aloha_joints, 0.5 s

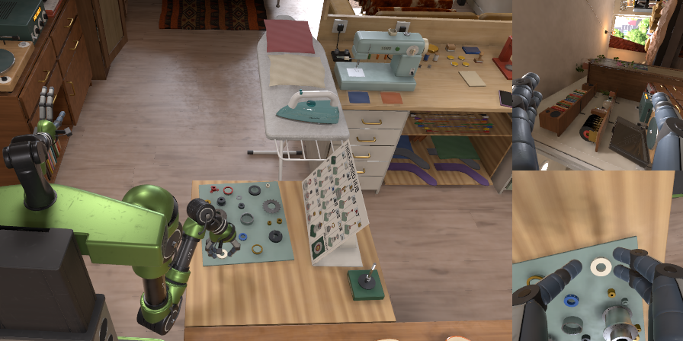R joints 24 -10 144 -38 -110 -135, 305 -390 832, 0 0 -100, -1 100 0, 36, tips 0 -27 145, 12 26 147, -12 26 147. L joints 0 18 138 0 -87 0, 643 221 1180, 95 0 32, 32 0 -95, 126, tips 0 75 145, 12 -74 147, -12 -74 147. Torso joints 480. Base. Camera -622 -440 2203, 70 -3 -71, 3 -100 7
[0.002, 0.318, 2.407, 0.003, -1.524, -0.001, 1.00, 0.000, 0.075, 0.145, 0.012, -0.074, 0.147, -0.012, -0.074, 0.147, 0.415, -0.182, 2.517, -0.671, -1.915, -2.364, 0.28, 0.000, -0.027, 0.145, 0.012, 0.026, 0.147, -0.012, 0.026, 0.147, 0.480, 0.000, 0.000, 0.000]

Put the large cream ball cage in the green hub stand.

[0.001, 0.317, 2.407, 0.002, -1.525, 0.000, 1.00, 0.000, 0.075, 0.145, 0.012, -0.074, 0.147, -0.012, -0.074, 0.147, 0.405, -0.175, 2.496, -0.648, -1.886, -2.381, 0.29, 0.000, -0.027, 0.145, 0.012, 0.026, 0.146, -0.012, 0.026, 0.146, 0.476, 0.000, 0.000, 0.000]
